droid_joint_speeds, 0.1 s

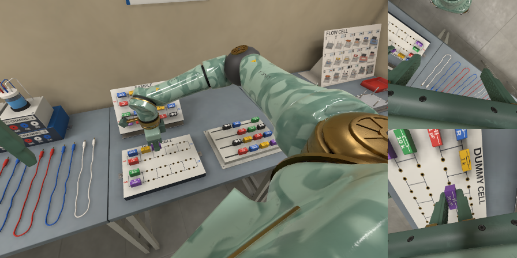R joints 88 39 -109 89 -117 81 -36, 484 -229 89, -1 0 -100, 90 -43 -1, 16. L joints 139 25 -107 111 160 -98 106, 340 77 414, 0 0 -100, 0 100 0, 110. Torso joints 440. Base. Head -44 46. Camera 94 -56 599, 50 -48 -72, -69 -72 0

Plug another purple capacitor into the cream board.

[-0.15, -0.39, 0.05, -0.34, 0.00, -0.04, 0.09, 1.00, 0.00, 0.00, 0.00, 0.00, 0.00, 0.00, 0.00, 0.00, 0.000, 0.000, 0.000, 0.00, 0.00, 0.00]
